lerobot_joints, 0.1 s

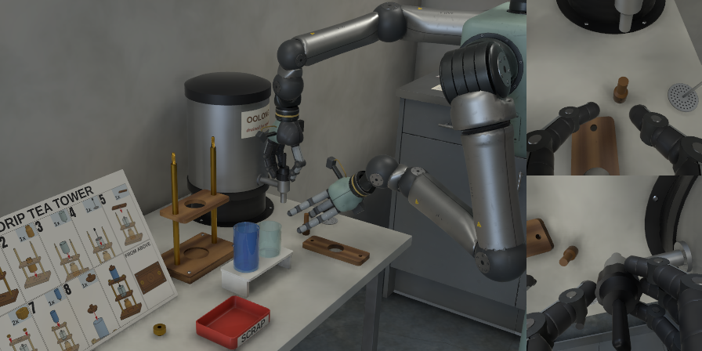R joints 92 -4 -107 61 -76 10 170, 580 47 910, 1 0 -100, 97 -24 1, 37, tips 0 -24 144, 23 18 145, 0 30 147, -23 18 145. L joints -21 7 -33 127 34 -53 71, 456 83 847, 73 -15 -66, -21 -98 0, 27, tips 0 23 145, 23 -103 129, 0 -21 147, -23 -96 135. Torso joints 762. Base. Camera -279 1543 1594, 49 -79 -37, -85 -53 1
{"right_j1.pos": 92.4, "right_j2.pos": -4.1, "right_j3.pos": -106.8, "right_j4.pos": 61.4, "right_j5.pos": -75.9, "right_j6.pos": 9.7, "right_j7.pos": 170.4, "right_grip.pos": 29, "right_thumb_x.pos": 0.0, "right_thumb_y.pos": -24.1, "right_thumb_z.pos": 144.2, "right_index_x.pos": 23.0, "right_index_y.pos": 18.0, "right_index_z.pos": 145.0, "right_middle_x.pos": 0.0, "right_middle_y.pos": 30.2, "right_middle_z.pos": 147.0, "right_ring_x.pos": -23.0, "right_ring_y.pos": 18.1, "right_ring_z.pos": 145.0, "left_j1.pos": -21.0, "left_j2.pos": 7.0, "left_j3.pos": -33.0, "left_j4.pos": 127.1, "left_j5.pos": 34.3, "left_j6.pos": -52.8, "left_j7.pos": 71.3, "left_grip.pos": 21, "left_thumb_x.pos": 0.0, "left_thumb_y.pos": 23.2, "left_thumb_z.pos": 144.7, "left_index_x.pos": 23.0, "left_index_y.pos": -102.7, "left_index_z.pos": 128.9, "left_middle_x.pos": 0.0, "left_middle_y.pos": -21.2, "left_middle_z.pos": 146.8, "left_ring_x.pos": -23.0, "left_ring_y.pos": -95.6, "left_ring_z.pos": 135.1, "t1.pos": 762.2, "forward.pos": 0.0, "left.pos": 0.0, "turn_left.pos": 0.0}

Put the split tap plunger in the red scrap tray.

{"right_j1.pos": 92.4, "right_j2.pos": -4.4, "right_j3.pos": -107.1, "right_j4.pos": 60.4, "right_j5.pos": -75.8, "right_j6.pos": 10.1, "right_j7.pos": 169.5, "right_grip.pos": 30, "right_thumb_x.pos": 0.0, "right_thumb_y.pos": -24.6, "right_thumb_z.pos": 144.1, "right_index_x.pos": 23.0, "right_index_y.pos": 19.0, "right_index_z.pos": 145.0, "right_middle_x.pos": 0.0, "right_middle_y.pos": 31.1, "right_middle_z.pos": 147.0, "right_ring_x.pos": -23.0, "right_ring_y.pos": 19.1, "right_ring_z.pos": 145.0, "left_j1.pos": -21.0, "left_j2.pos": 7.0, "left_j3.pos": -33.0, "left_j4.pos": 127.1, "left_j5.pos": 34.3, "left_j6.pos": -52.8, "left_j7.pos": 71.3, "left_grip.pos": 21, "left_thumb_x.pos": 0.0, "left_thumb_y.pos": 23.4, "left_thumb_z.pos": 144.6, "left_index_x.pos": 23.0, "left_index_y.pos": -102.6, "left_index_z.pos": 128.7, "left_middle_x.pos": 0.0, "left_middle_y.pos": -21.7, "left_middle_z.pos": 146.8, "left_ring_x.pos": -23.0, "left_ring_y.pos": -99.6, "left_ring_z.pos": 131.5, "t1.pos": 762.2, "forward.pos": 0.1, "left.pos": 0.1, "turn_left.pos": 0.0}
